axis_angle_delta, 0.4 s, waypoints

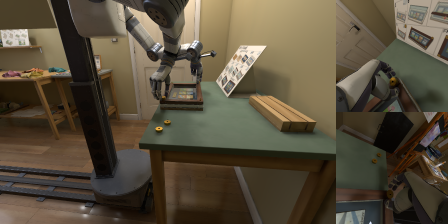R 312 -206 865, -1 0 -100, -64 -77 0, 34, tips 15 22 124, 23 71 126, 6 71 126, -10 40 66, -21 39 60. L 555 94 863, 0 0 -100, -37 -93 0, 34, tips 15 -22 124, 24 -71 125, 6 -71 125, -10 -40 66, -21 -39 60. Base. Camera 302 -887 1078, 4 92 -40, 100 -6 -3

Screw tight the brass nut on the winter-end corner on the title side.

right position: 0.0 0.1 -0.2; rotation: -0.01 0.00 1.00 29.1; gripper: 3.4; thumb: -0.1 -0.1 0.0; index: 0.0 0.0 0.0; middle: 0.0 0.0 0.0; ring: 0.0 0.0 0.0; little: 0.1 0.0 -0.1
left position: -0.1 0.1 0.0; rotation: 0.85 0.51 0.11 0.4; gripper: 3.5; thumb: 0.0 0.0 0.0; index: 0.0 0.0 0.0; ring: 0.0 0.0 0.0; little: 0.0 0.0 0.0
base: 0.0 0.0 0.0
